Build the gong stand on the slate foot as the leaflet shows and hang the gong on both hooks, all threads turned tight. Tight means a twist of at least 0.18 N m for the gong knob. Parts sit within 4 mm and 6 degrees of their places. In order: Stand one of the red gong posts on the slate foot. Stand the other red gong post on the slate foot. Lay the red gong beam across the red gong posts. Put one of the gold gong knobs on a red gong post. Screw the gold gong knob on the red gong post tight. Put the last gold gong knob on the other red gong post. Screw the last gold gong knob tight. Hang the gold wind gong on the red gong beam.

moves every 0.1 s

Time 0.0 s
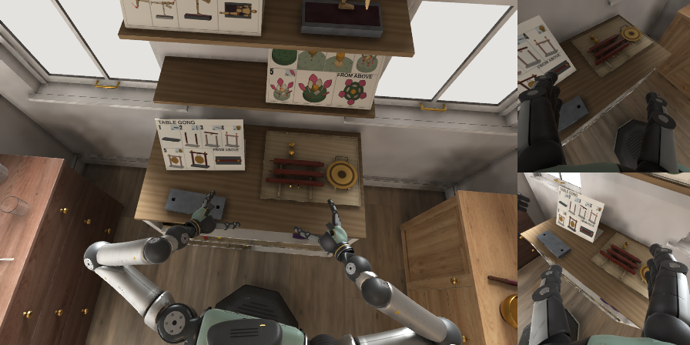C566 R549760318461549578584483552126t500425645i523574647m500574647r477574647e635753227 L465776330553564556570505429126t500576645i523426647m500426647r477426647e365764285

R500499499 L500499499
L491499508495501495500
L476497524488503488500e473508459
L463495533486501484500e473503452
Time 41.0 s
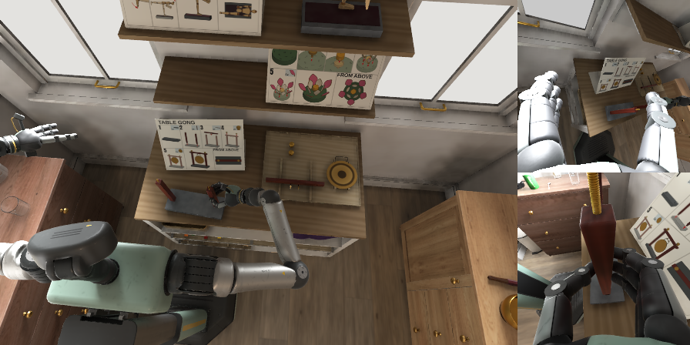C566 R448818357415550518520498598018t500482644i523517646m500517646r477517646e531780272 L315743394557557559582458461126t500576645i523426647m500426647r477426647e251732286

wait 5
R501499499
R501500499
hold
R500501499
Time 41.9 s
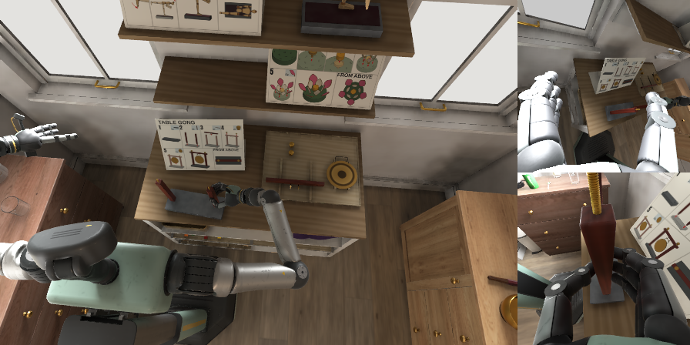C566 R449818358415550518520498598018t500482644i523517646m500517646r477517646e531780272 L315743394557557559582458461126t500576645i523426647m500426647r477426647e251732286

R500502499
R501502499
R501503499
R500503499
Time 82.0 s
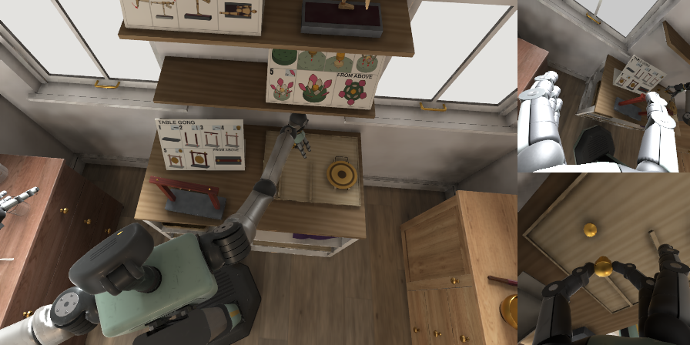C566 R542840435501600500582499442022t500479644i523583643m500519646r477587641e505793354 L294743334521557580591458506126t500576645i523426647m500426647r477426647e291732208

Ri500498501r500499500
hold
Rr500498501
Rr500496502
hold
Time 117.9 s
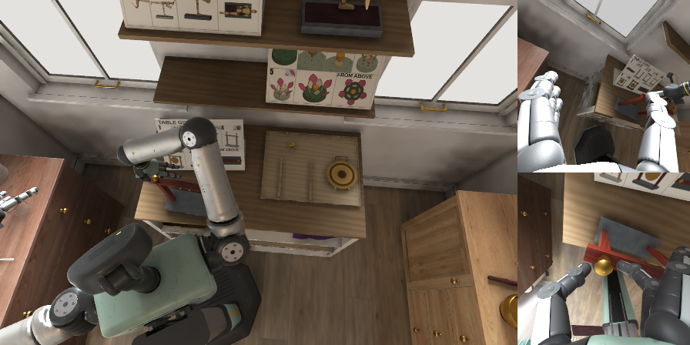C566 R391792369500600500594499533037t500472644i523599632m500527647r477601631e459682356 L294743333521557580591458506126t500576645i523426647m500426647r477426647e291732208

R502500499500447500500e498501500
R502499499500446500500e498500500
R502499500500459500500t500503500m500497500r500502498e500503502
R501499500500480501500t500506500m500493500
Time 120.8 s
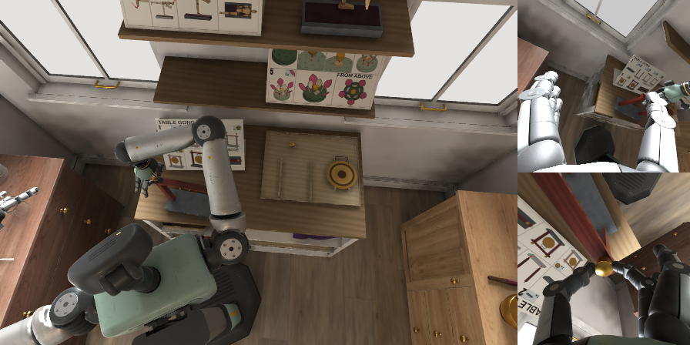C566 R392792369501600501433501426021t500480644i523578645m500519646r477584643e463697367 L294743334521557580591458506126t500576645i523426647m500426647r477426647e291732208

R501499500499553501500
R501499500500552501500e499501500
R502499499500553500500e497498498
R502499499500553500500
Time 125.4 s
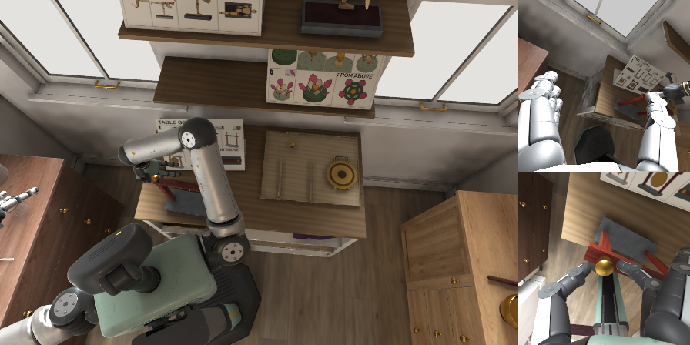C566 R391792369500600500591500542037t500472645i523602630m500527647r477598633e459682356 L294743334521557580591458506126t500576645i523426647m500426647r477426647e291732208

R502499500501447500500e498502502
R501499500501451500500t500501500m500498500
R502500500500469500500t500504500m500495500
R502499499500489500500t500508500m500491500
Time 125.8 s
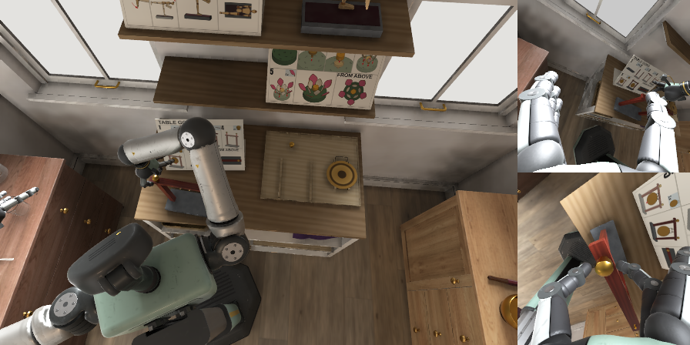C566 R391792369500600500546500589035t500473644i523602630m500525647r477598633e458681355 L294743334521557580591458506126t500576645i523426647m500426647r477426647e291732208

Rt500506500m500495500
Rm500495500
Rt500503499m500492497
Rt500514495i500498502m500475490r500502499
Rt500525489i500495504m500462479r500498501
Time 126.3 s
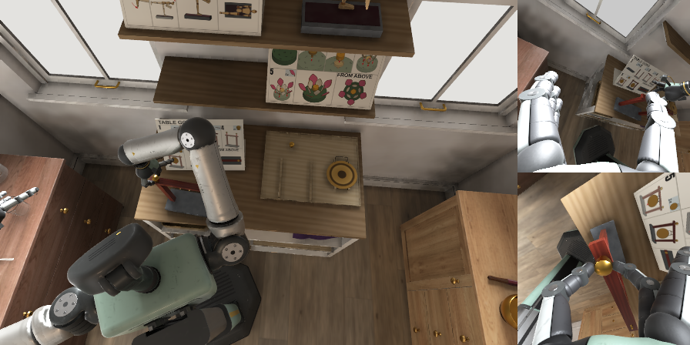C566 R392792369500600500544500590023t500478644i523601630m500519646r477599633e458681355 L294743334521557580591458506126t500576645i523426647m500426647r477426647e291732208

R501499499500504500500t500529486i500492506m500459475r500495504
R501499499500522500500t500529486i500493505m500459475r500494505
R501499500500542500500i500493505r500493505
R502499500500552501500i500493504r500494504
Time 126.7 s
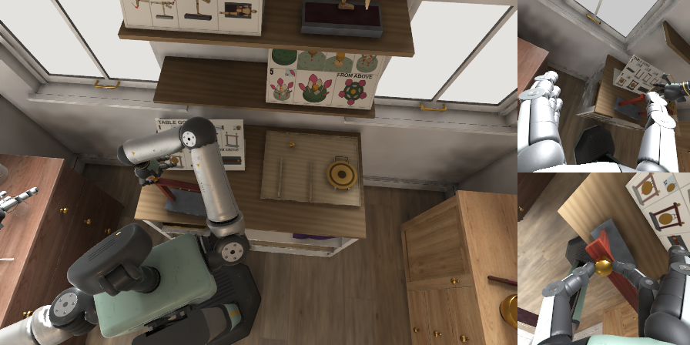C566 R391792369501600500570499571021t500479644i523593637m500518646r477593637e459683357 L294743334521557580591458506126t500576645i523426647m500426647r477426647e291732208

R502499499500553501500i500493504
R502499499499553500500i500493504r500495503
R501499499499553500500i500493504r500495503
R501499499500553500500i500493504r500495503e501511507
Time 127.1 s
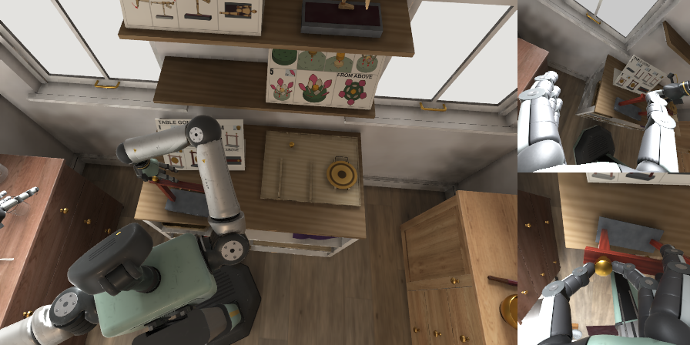C566 R392792369500600500600500500021t500479644i523584642m500518646r477587641e461689362 L294743334521557580591458506126t500576645i523426647m500426647r477426647e291732207

R501499499500553500500i500493503r500496502
R501499499500554501500
R501499500500554501500
R502499500500553500500r500497501e500509506
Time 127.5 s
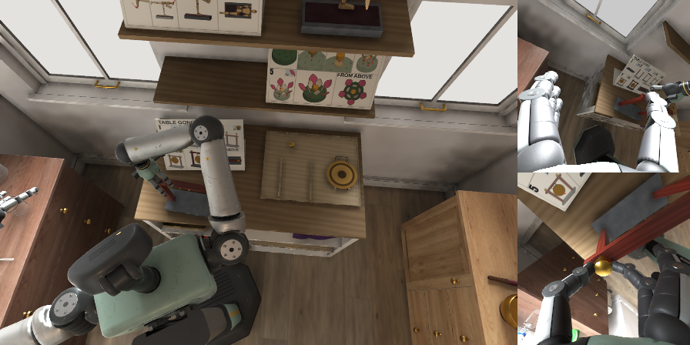C566 R391792369500600500569500428021t500479644i523577645m500518646r477583643e462694366 L294743334521557580591458506126t500576645i523426647m500426647r477426647e291732208

R502499499500553500500
R501499499500553500500r500497501
R501499499500553501500r500497501e499504502
R502499500500554501500e499498499
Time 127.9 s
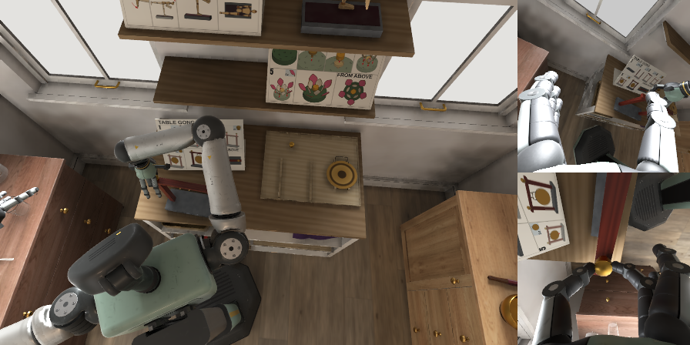C566 R391792369500600500497500400021t500479644i523577645m500518646r477579645e463697367 L294743334521557580591458506126t500576645i523426647m500426647r477426647e291732208

R502499499500553500500
R502499499499554500500e498500499
R502499500499553501500
R502499500500553500500e499502501
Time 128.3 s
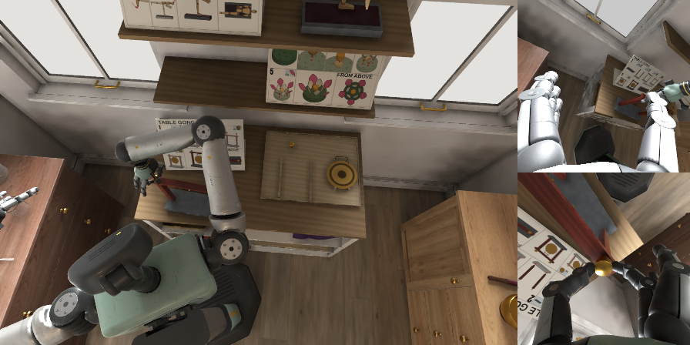C566 R391792369500600500425500433021t500479644i523577645m500518646r477578645e463697368 L294743334521557580591458506126t500576645i523426647m500426647r477426647e291732208

R501499499500552500500e497497498
R501499499500553500500
R502499499500553500500e499500500
R502499499500553501500e499498499
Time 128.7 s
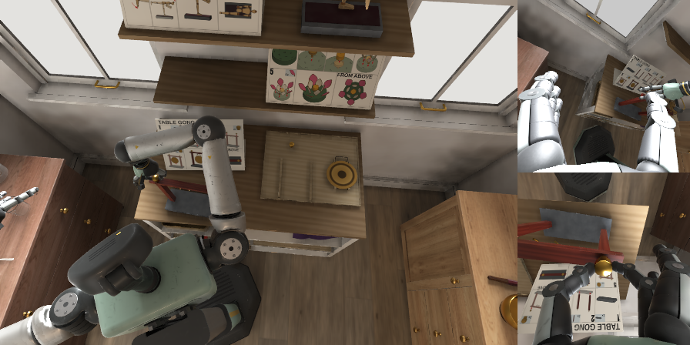C566 R391792369501600500400501506021t500479644i523577645m500518646r477578645e463697368 L294743334521557580591458506126t500576645i523426647m500426647r477426647e291732208

R502499499500553501500
R502499499499554500500e499508504
R502499500499551500500
R502499499500532500500
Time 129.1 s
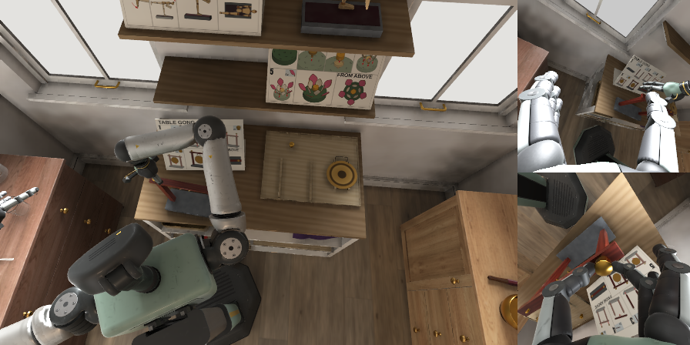C566 R391792369500600500433500574021t500479644i523577645m500518646r477578645e463700369 L294743334521557580591458506126t500576645i523426647m500426647r477426647e291732208

R502499499500511500500
hold
hold
Rt500515494m500477490
Rt500499500m500499500
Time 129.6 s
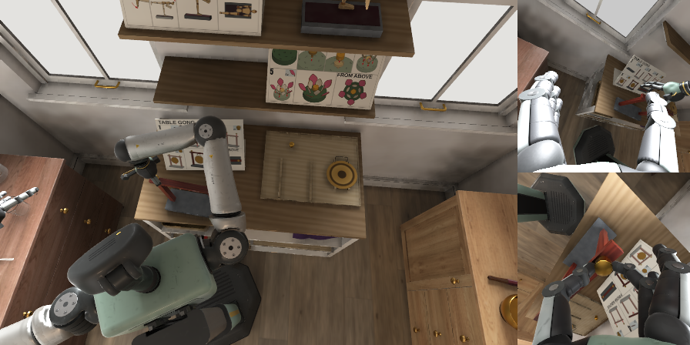C566 R391792369500600500440500580022t500479644i523577645m500519646r477578645e463700369 L294743334521557580591458506126t500576645i523426647m500426647r477426647e291732208

Rm500501500
hold
Rt500499500
Ri500502499m500500499r500502499
Rt500496500m500502500
hold
Rt500498500m500502500
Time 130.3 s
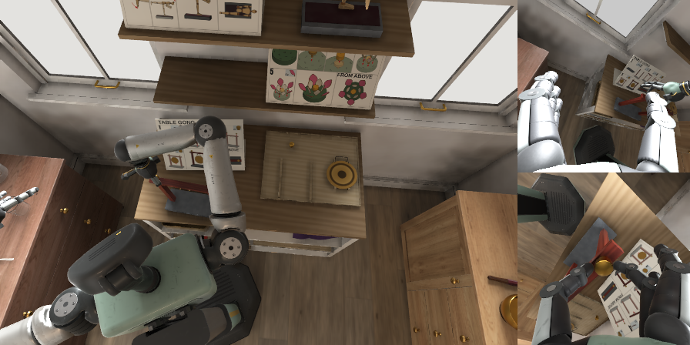C566 R392792369501600500441500580031t500474644i523579644m500523646r477579644e463700369 L294743334521557580591458506126t500576645i523426647m500426647r477426647e291732208

Ri500507497m500502500r500507497
R501499499501488500500t500498500i500515492m500504500r500512493
R501499499501465500500i500514492r500514492
R501499500500462500500i500513491r500513491e498492496
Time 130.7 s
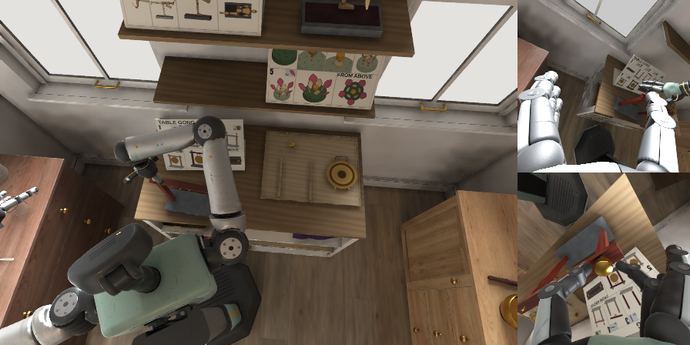C566 R391792369501600501418500558036t500473644i523592637m500526646r477592637e463699369 L294743334521557580591458506126t500576645i523426647m500426647r477426647e291732208

R502499500500480500500i500510492r500510493
Rt500499500i500508494r500509493
Ri500505496
Ri500503498
hold
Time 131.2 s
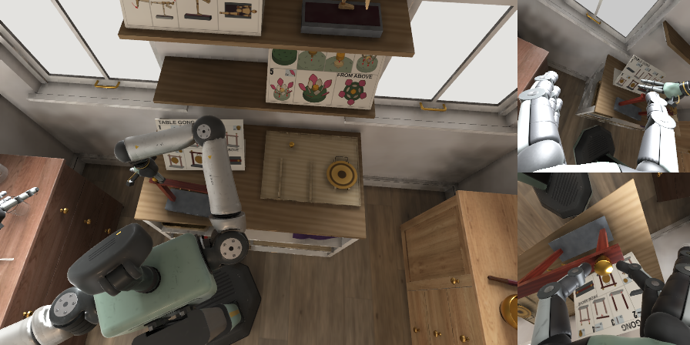C566 R391792369501600501413500549037t500472644i523603629m500527646r477602630e463698368 L294743334521557580591458506126t500576645i523426647m500426647r477426647e291732208

hold
hold
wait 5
R502499499500500501500m500499500
R502500499499500501500t500504499i500499501m500492498r500499501
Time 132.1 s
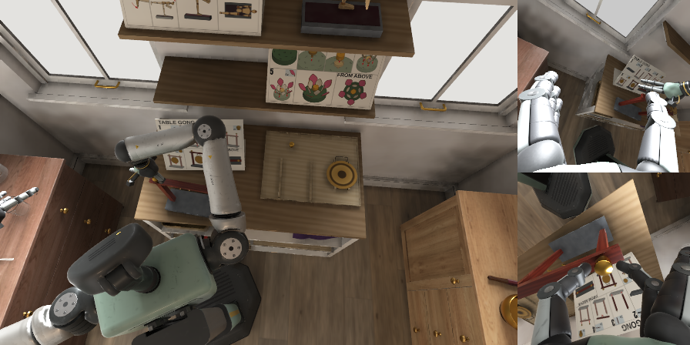C566 R391792369500600500413500550037t500472644i523603629m500526646r477602629e463698368 L294743334521557580591458506126t500576645i523426647m500426647r477426647e291732208

R502500499t500500501i500499500m500499500r500501500
R502499499t500503501m500497501
Rt500506501i500501499m500497501
Rt500505500
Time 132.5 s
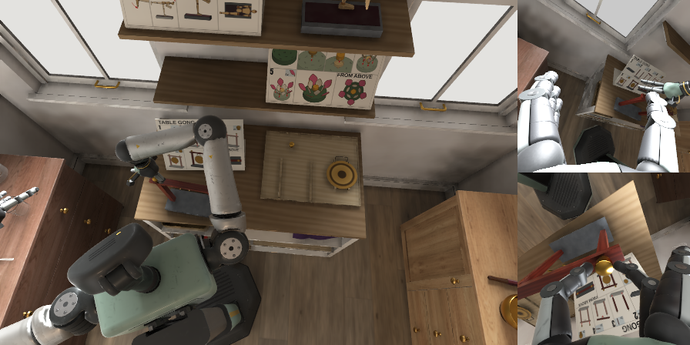C566 R392792369500600500413500550028t500476645i523599632m500522647r477602630e463698368 L294743334521557580591458506126t500576645i523426647m500426647r477426647e291732208

Rt500505500m500495500
Rt500502499m500496499
Rt500513495i500500499m500479492r500499501
Rt500524489i500497503m500465481r500496503
Rt500529486i500494505m500458474r500493506
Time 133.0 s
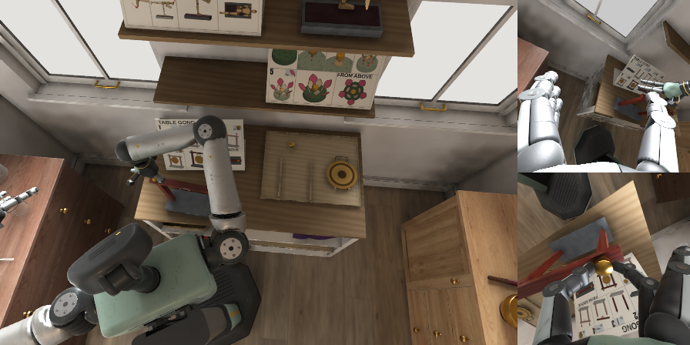C566 R392792369500600500413500550022t500479644i523598633m500519646r477600632e463698368 L294743334521557580591458506126t500576645i523426647m500426647r477426647e291732207

R502499499500502500500i500494505m500459475r500493505
R502499499500512500500i500494505m500459475r500494505
R502499499500522500500i500495504r500493505
R502499500500527500500i500496503r500493504
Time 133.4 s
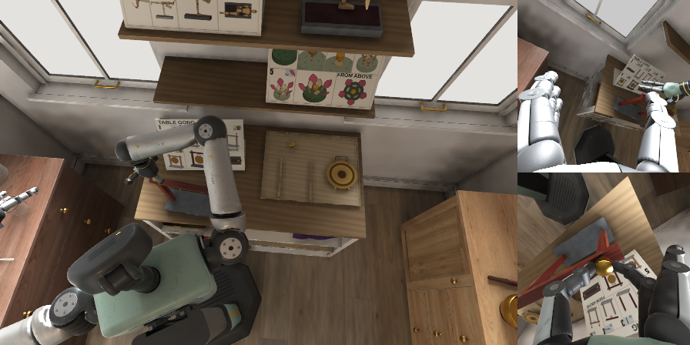C566 R392792369500600500422500563021t500480644i523591638m500519646r477592638e464699369 L294743334521557580591458506126t500576645i523426647m500426647r477426647e291732207

R502499500500527500500r500496503e499503501
R502499499500517500500r500496502
Ri500499501r500495503
Rr500498501
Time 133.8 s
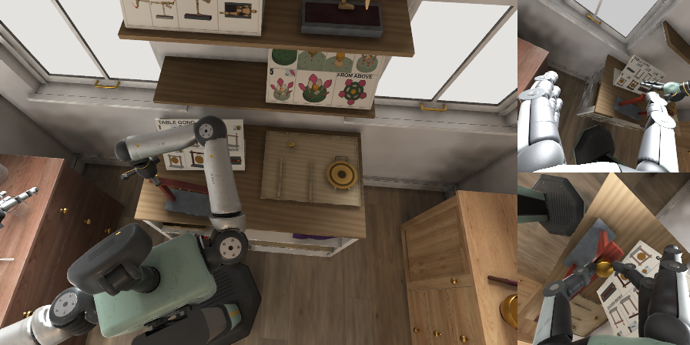C566 R391792369500600500440500580021t500480644i523589640m500519646r477586642e464700369 L294743334521557580591458506126t500576645i523426647m500426647r477426647e291732208

Rr500497501
hold
Rr500497501
Rr500496502
Rr500495502
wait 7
Rt500516494m500475489
Rt500501500m500497500
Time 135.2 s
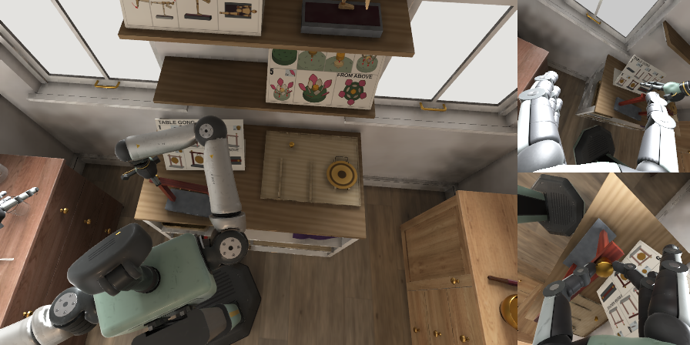C566 R391792369500600500440500580022t500480644i523589640m500520646r477577645e464700369 L294743334521557580591458506126t500576645i523426647m500426647r477426647e291732208

Rt500499500m500500501
Rm500500499
Rt500499500m500499499
Rt500499500m500499499
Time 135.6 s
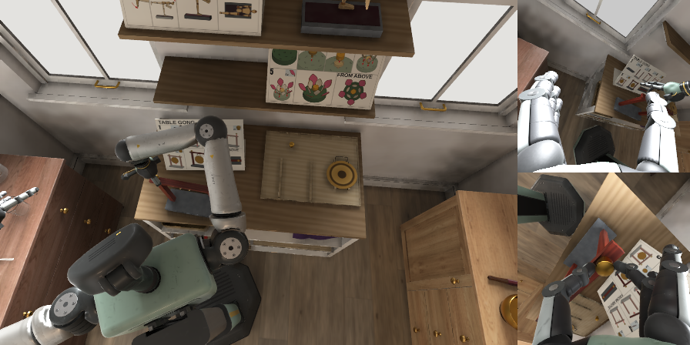C566 R392792369500600500441500581026t500478644i523589640m500522647r477577645e464700369 L294743334521557580591458506126t500576645i523426647m500426647r477426647e291732208

Rt500495500m500502500
Rt500492500i500507495m500505499r500512494
Ri500510492r500514492
Rt500496500i500510492m500503500r500517490
Ri500507494r500515490
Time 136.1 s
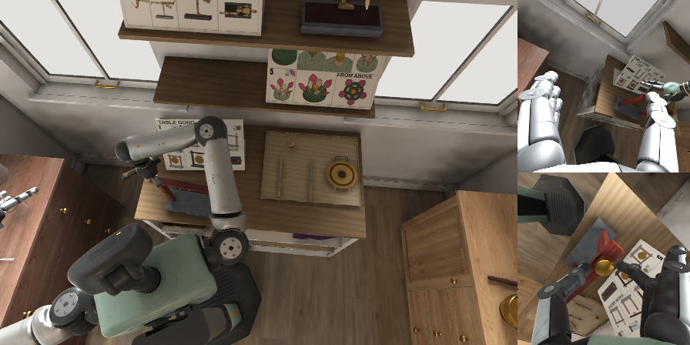C566 R392792369500600500441500581037t500472644i523595636m500527646r477590638e464700369 L294743334521557580591458506126t500576645i523426647m500426647r477426647e291732208

Rt500500501r500511492
Ri500506495r500506495
Ri500506495r500503497
Ri500504496
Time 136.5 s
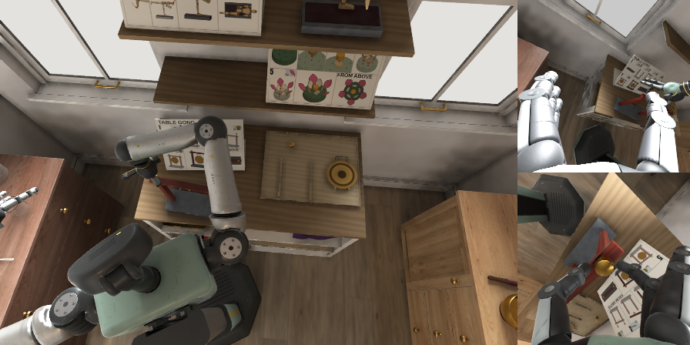C566 R392792369500600500441500581038t500471645i523600632m500527646r477601630e464700369 L294743334521557580591458506126t500576645i523426647m500426647r477426647e291732208

R501494499i500503498
R501483499500500501500e501485492
R501475500499498503500e509479490
R502472500497496508500e521487496
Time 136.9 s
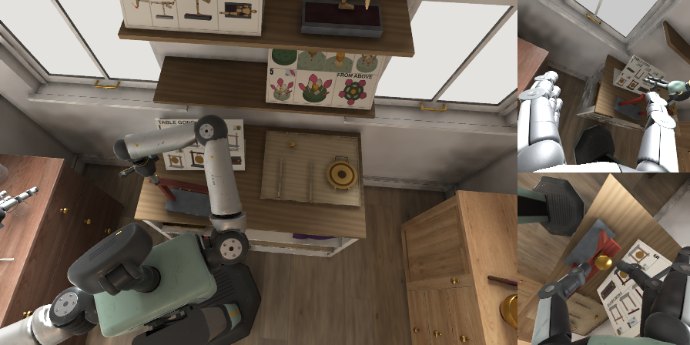C566 R391786369498600499440499580038t500471645i523602630m500527646r477602629e466695367 L294743334521557580591458506126t500576645i523426647m500426647r477426647e291732208

R504473501494494512500
R504473503491492517500
R503479507491490515500
R504492514495487505500
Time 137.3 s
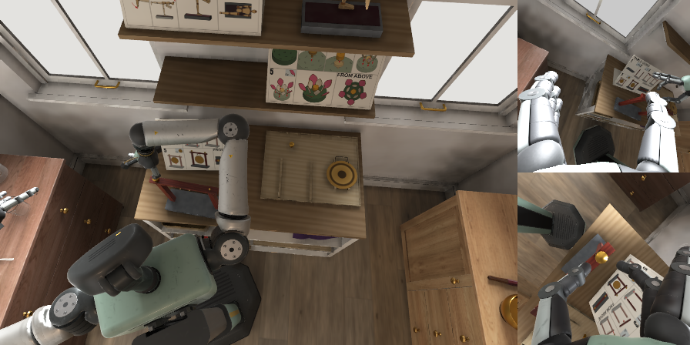C566 R392775371478597487432494573038t500471645i523601630m500527646r477602629e482696368 L294743334521557580591458506126t500576645i523426647m500426647r477426647e291732208

R503501515499488498500
R500502508500493498500
hold
hold
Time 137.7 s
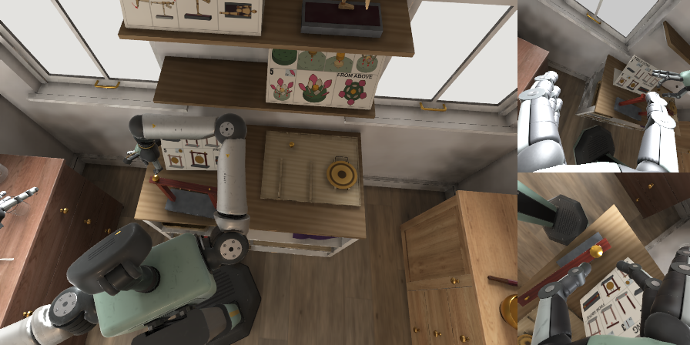C566 R391776375482597483424496564038t500471645i523601630m500527646r477602629e479696368 L293744334521557580591458506126t500576645i523426647m500426647r477426647e291732207

hold
hold
hold
R501500500
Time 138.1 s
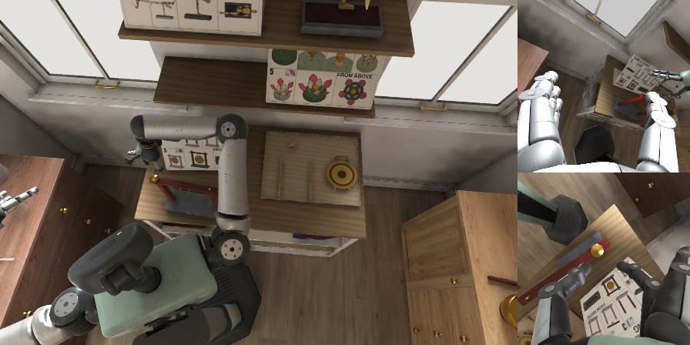C566 R392776375481597484424496565038t500471645i523601630m500527646r477602629e479696368 L294743334521557580591458506126t500576645i523426647m500426647r477426647e291732207

hold
R502500499
R503500499
hold
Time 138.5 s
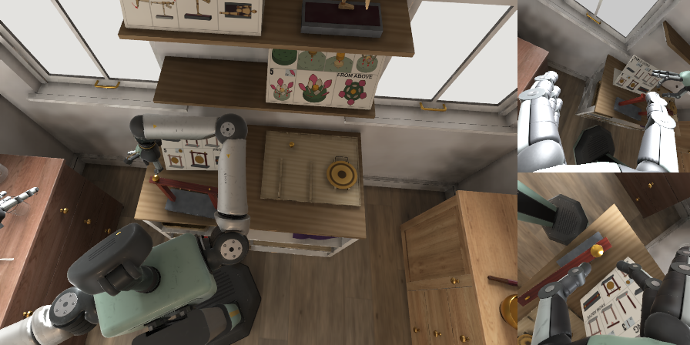C566 R392776375481597484424496565038t500471645i523601630m500527646r477602629e480696368 L294743334521557580591458506126t500576645i523426647m500426647r477426647e291732207

hold
B496493500
B490481501
B482469501
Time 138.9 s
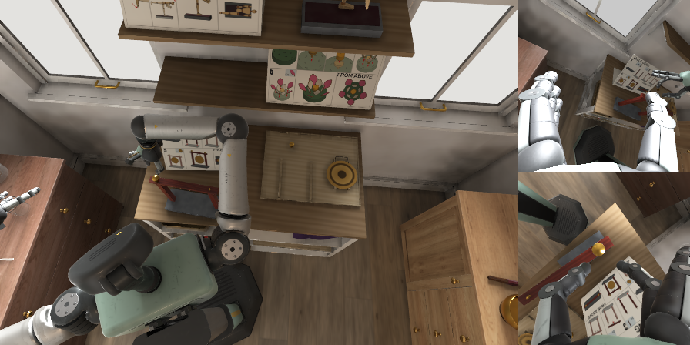C566 R394777375482597483424497564038t500471645i523601630m500527646r477602629e484696368 L296744333521557580590458506126t500576645i523426647m500426647r477426647e295732207

B476459501
B473452502
B474452502
B476456502
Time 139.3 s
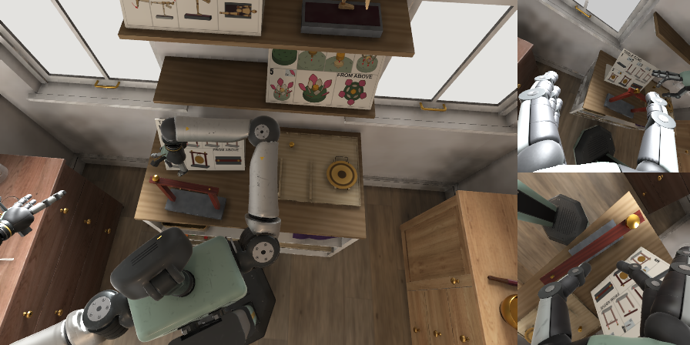C566 R419776372481597484423496564038t500471645i523601630m500527646r477602629e506696366 L321742330520557580591459507126t500576645i523426647m500426647r477426647e317732204

B481466501
B488478501
hold
hold
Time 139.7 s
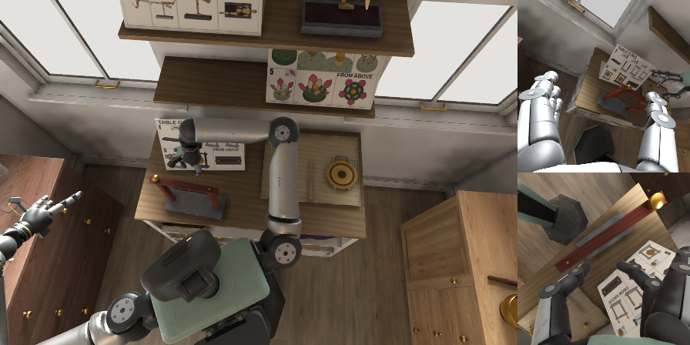C566 R431776372481597483423496564038t500471645i523601630m500527646r477602629e516696366 L333743330520557580591459507126t500576645i523426647m500426647r477426647e329732204

hold
hold
R505498498500500500500
hold
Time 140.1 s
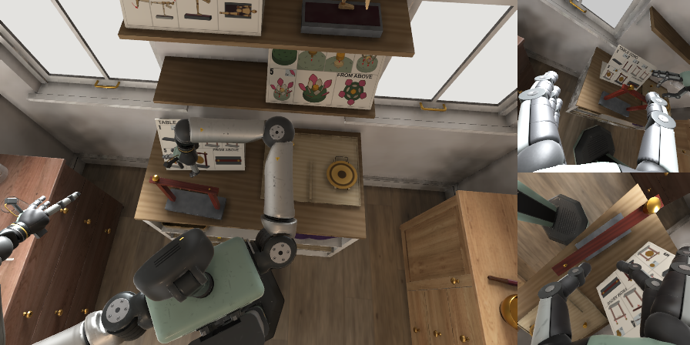C566 R428776371482597483423497564038t500471645i523601630m500527646r477602629e516696366 L330744329520557580591458507126t500576645i523426647m500426647r477426647e329732203

hold
hold
hold
hold
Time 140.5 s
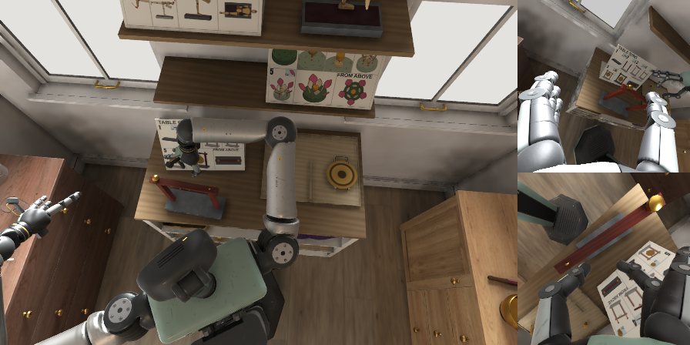C566 R429776371482597483423497564038t500471645i523601630m500527646r477602629e516696366 L331743329520557580591458507126t500576645i523426647m500426647r477426647e329732203

R514513513506497508500t500498499m500502500
R528527526513494516500
R536533531515493519500t500498500
R536532531516493518500e564535497
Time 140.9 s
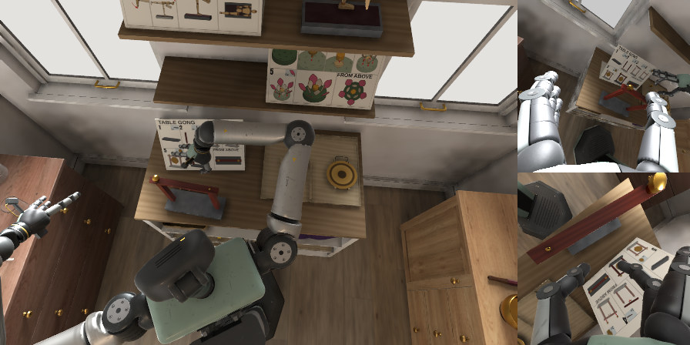C566 R437786380465594495421474556041t500470645i523601630m500529646r477602629e535705367 L331743329520557580591458507126t500576645i523426647m500426647r477426647e329732203

R535532530519494516500e561534490
R534531527521496514500e557536485
R536531524521498511500e553537481
R537529522521500508500e546534478
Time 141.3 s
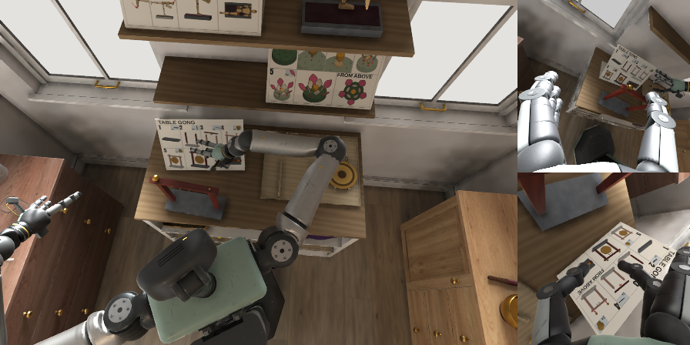C566 R452799393447583518426444538042t500469645i523601630m500529646r477602629e560720361 L331743329520557580591458507126t500576645i523426647m500426647r477426647e329732203

R540530521520505503500
R542531519518510499500
R541529517517514497500e522526484
R542529516516517495500e517524486
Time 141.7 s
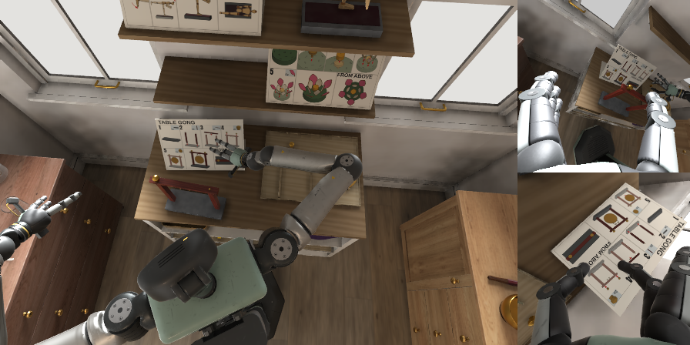C566 R469813402451574546430435530042t500469645i523601630m500529646r477602629e575733352 L331743329520557580591458507126t500576645i523426647m500426647r477426647e329732203

R541526514514520493500e508521493
R540523513513522492500
R537521512513523492500
R536519513514524492500
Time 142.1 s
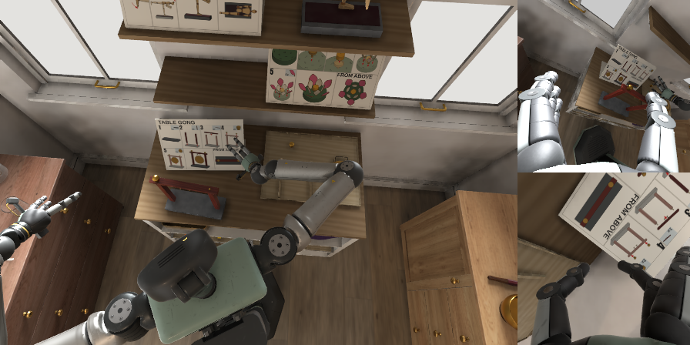C566 R487823409477566572434436538042t500469645i523601630m500529646r477602629e576740351 L331743329520557580591458507126t500576645i523426647m500426647r477426647e329732203

R534516515514524492500
R532514518515523492500
R531516521515522491500
R532520523514522489500
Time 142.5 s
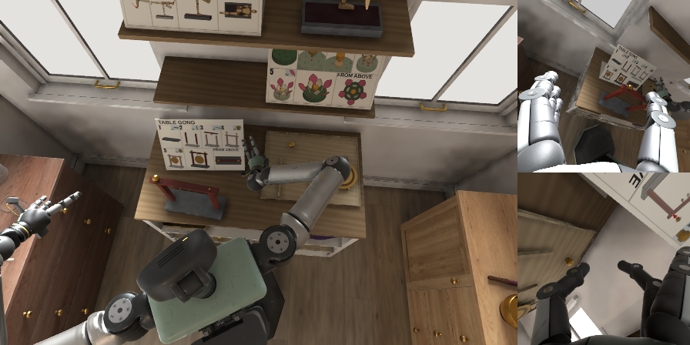C566 R503830417513549586440435546042t500469645i523601630m500529646r477602629e567747358 L331743329520557580591458507126t500576645i523426647m500426647r477426647e329732203

R532522524510522488500
R533523525507522488500
R535524526502523488500
R532521527498523489500
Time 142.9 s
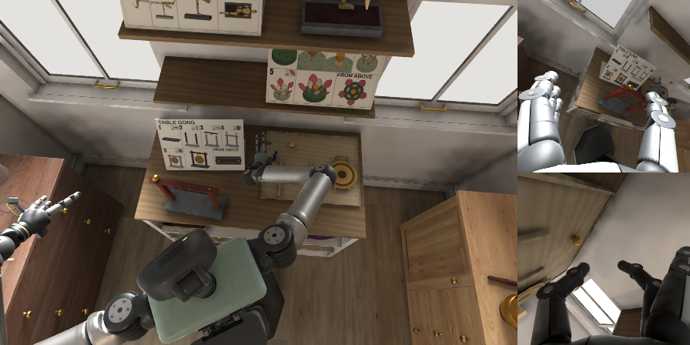C566 R518839428549535580445441559042t500469645i523601630m500529646r477602629e560768358 L331743329520557580591458507126t500576645i523426647m500426647r477426647e329732203

R527517524492522493500
R521511523488520498500
R517507521486518503500
R515505521484517507500
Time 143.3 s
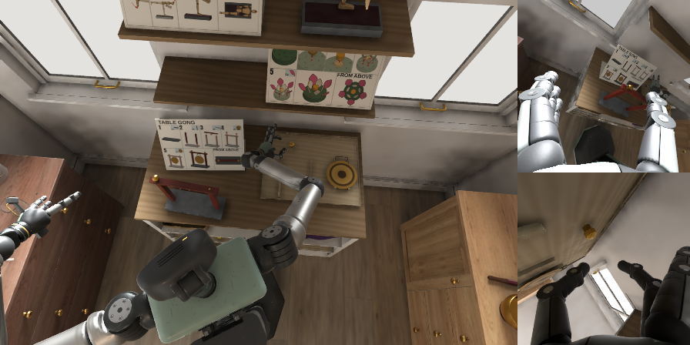C566 R529845438572542555464455582042t500469645i523601630m500529646r477602629e551786353 L331743329520557580591458507126t500576645i523426647m500426647r477426647e329732203

R514504518483515512500
R512502514483511517500
R512500513484509520500
R514501511485508521500e472508503
